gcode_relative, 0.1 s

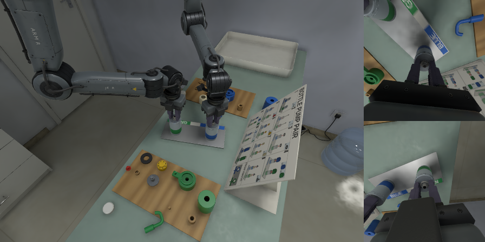R 178 -33 117, 0 0 -100, -94 -35 0, 23. L 325 53 116, 0 0 -100, 36 93 0, 24. Base. Camera 595 -400 724, -46 46 -76, 73 68 -4

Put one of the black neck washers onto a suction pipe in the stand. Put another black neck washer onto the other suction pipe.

T1 G91 G1 X0.0 Y0.0 Z8.0
T2 G91 G1 X-0.9 Y1.9 Z12.0 A0.0 B0.0 C-0.5 S64.5
